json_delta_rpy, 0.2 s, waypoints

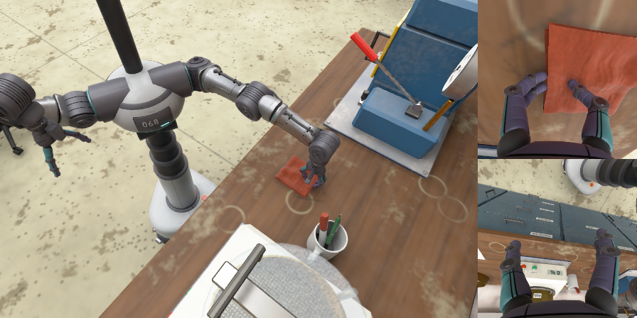R 240 -200 224, 13 13 -98, -71 71 0, 83, tips 0 -50 96, 8 49 97, -8 49 97. L 448 366 14, 3 2 -100, -88 -47 -4, 24, tips 0 18 96, 8 -18 97, -8 -17 96. Camera 709 -7 738, -49 24 -84, 43 90 1

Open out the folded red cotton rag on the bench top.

{"right": {"position": {"x": 0.1, "y": 0.0, "z": -0.1}}, "left": {"position": {"x": 0.0, "y": -0.1, "z": -1.8}, "thumb": {"thumb_x": 0.0, "thumb_y": 0.1, "thumb_z": 0.5}, "index": {"index_x": 0.0, "index_y": 0.6, "index_z": -0.3}, "middle": {"middle_x": 0.0, "middle_y": 0.3, "middle_z": 0.2}}}
